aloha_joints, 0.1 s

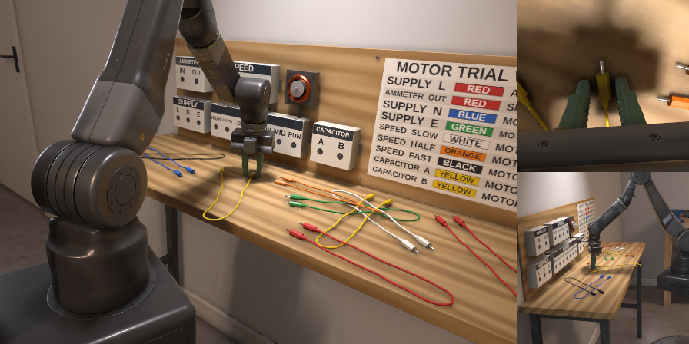R joints -35 41 89 1 44 -9, 513 240 837, 7 7 -100, 68 -73 0, 27. Torso joints 396. Base. Camera -32 -545 1187, 55 76 -34, 82 -57 5
[-0.607, 0.720, 1.554, 0.023, 0.774, -0.158, 0.24, 0.396, 0.000, 0.000, 0.000]

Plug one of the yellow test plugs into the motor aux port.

[-0.607, 0.695, 1.547, 0.023, 0.806, -0.158, 0.24, 0.396, 0.000, 0.000, 0.000]
